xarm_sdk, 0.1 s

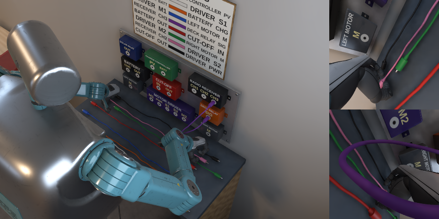R 505 -210 -1, 2 -38 -93, 100 -2 3, 9, tips 17 30 106, 18 64 108, 7 43 74. L 502 306 -2, 3 37 -93, -100 1 -3, 10, tips 17 -29 106, 18 -64 108, 7 -43 75. Base. Camera -295 -671 1308, 52 42 -74, 64 -77 0
right.set_servo_cartesian([505.4, -209.9, -1.4, 177.9, 22.0, 88.1])
right.set_gripper_position(81)
right.move_thumb(17.3, 29.7, 106.2)
right.move_index(17.6, 64.4, 107.5)
right.move_middle(6.5, 43.5, 74.1)
left.set_servo_cartesian([501.8, 306.3, -2.0, -177.9, 21.9, -89.5])
left.set_gripper_position(88)
left.move_thumb(16.9, -28.8, 106.0)
left.move_index(17.6, -64.5, 107.6)
left.move_middle(6.7, -43.2, 74.6)
base.move(0.0, 0.0, 0.0)

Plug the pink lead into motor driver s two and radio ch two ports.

right.set_servo_cartesian([505.6, -210.0, -2.0, 177.9, 22.0, 88.1])
right.set_gripper_position(30)
right.move_thumb(17.3, 33.7, 106.2)
right.move_index(17.6, 59.4, 107.5)
right.move_middle(6.5, 43.6, 74.3)
left.set_servo_cartesian([501.6, 306.2, -3.8, -178.0, 21.9, -89.6])
left.set_gripper_position(35)
left.move_thumb(17.9, -32.8, 106.0)
left.move_index(18.6, -59.5, 107.6)
left.move_middle(6.6, -43.4, 74.1)
base.move(0.3, 0.0, 0.0)
